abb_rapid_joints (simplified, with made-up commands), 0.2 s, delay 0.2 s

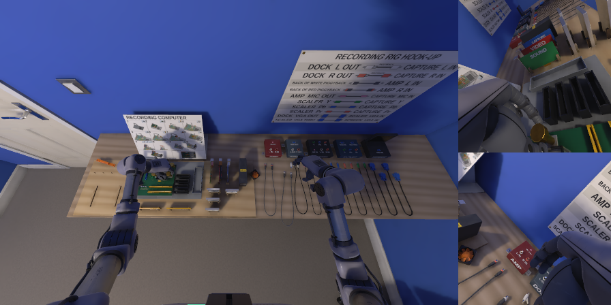R joints -7 27 123 29 -75 0, 432 -330 246, 0 0 -100, 96 26 0, 62, tips 15 8 124, 24 85 125, 5 85 125, -11 40 66, -27 38 59. L joints 14 22 72 57 -79 -78, 467 348 83, -1 1 -100, -38 92 1, 12, tips 13 -28 124, 22 -66 126, 5 -44 64, -12 -41 57, -27 -39 52. Torso joints 776. Base. Head 0 66. Camera 220 0 926, 41 0 -91, 0 -100 0
T_ROB_R: MoveAbsJ [-7.5,26.7,123.3,28.8,-75.3,0.2], v10, fine, tool0;
T_ROB_R: g_MoveTo 62.3;
T_ROB_R: Set_thumb [14.7,8.1,124.3];
T_ROB_R: Set_index [24.0,85.4,125.4];
T_ROB_R: Set_middle [5.0,85.4,125.2];
T_ROB_R: Set_ring [-11.3,40.0,65.7];
T_ROB_R: Set_little [-27.0,37.6,59.4];
T_ROB_L: MoveAbsJ [14.1,22.0,72.4,56.8,-79.2,-78.1], v10, fine, tool0;
T_ROB_L: g_MoveTo 11.9;
T_ROB_L: Set_thumb [13.5,-28.0,124.3];
T_ROB_L: Set_index [22.1,-65.9,126.3];
T_ROB_L: Set_middle [5.0,-43.9,64.1];
T_ROB_L: Set_ring [-11.6,-41.0,56.8];
T_ROB_L: Set_little [-27.4,-38.6,51.9];
Set_torso [776.1];
Set_base [0.0,0.0,0.0];
Set_head [0.1,65.8];

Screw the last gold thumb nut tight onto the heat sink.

T_ROB_R: MoveAbsJ [-7.5,26.6,123.3,28.7,-75.3,0.1], v10, fine, tool0;
T_ROB_R: g_MoveTo 61.9;
T_ROB_R: Set_thumb [14.8,8.3,124.3];
T_ROB_R: Set_index [24.2,85.4,125.4];
T_ROB_R: Set_middle [5.0,85.2,125.2];
T_ROB_R: Set_ring [-11.3,40.0,65.8];
T_ROB_R: Set_little [-27.1,37.7,59.3];
T_ROB_L: MoveAbsJ [-1.0,16.6,89.8,28.5,-54.3,-20.5], v600, fine, tool0;
T_ROB_L: g_MoveTo 17.0;
T_ROB_L: Set_thumb [14.4,-24.6,124.3];
T_ROB_L: Set_index [22.1,-68.6,125.7];
T_ROB_L: Set_middle [5.0,-43.9,69.0];
T_ROB_L: Set_ring [-11.6,-40.0,61.9];
T_ROB_L: Set_little [-27.4,-37.6,55.9];
Set_base [0.1,0.1,0.0];
